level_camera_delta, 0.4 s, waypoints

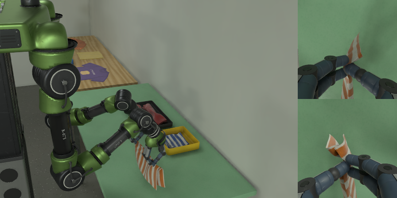R 46 836 1134, -3 100 -1, -92 -3 -38, 0, tips 0 -5 142, 12 6 144, -12 7 144. L -39 837 1307, -3 100 -1, 91 3 41, 0, tips 0 5 142, 12 -6 144, -12 -6 145. Base. Camera 1014, 1 43 90, 100 -3 0

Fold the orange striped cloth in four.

R500500500500501500500t500511494i500492496m500493497 L500500500500501500500t500489495i500509496m500509495 B500501500
